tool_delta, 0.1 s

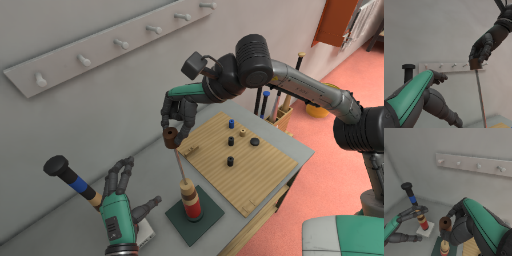R -83 334 287, -41 84 -35, -64 1 77, 17, tips 14 23 124, 15 66 126, 7 45 62, -10 43 56, -22 42 51. L -164 427 223, 21 44 87, 46 75 -48, 96, tips 15 12 123, 21 -106 124, 4 -106 125, -13 -107 122, -28 -104 102. Base. Camera 839, -9 75 66, 99 11 0

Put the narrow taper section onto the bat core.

R497500505500500500485t501518495i503482495m500500500r500500500l500500500 L500500500i500500500m500500500 B500500500
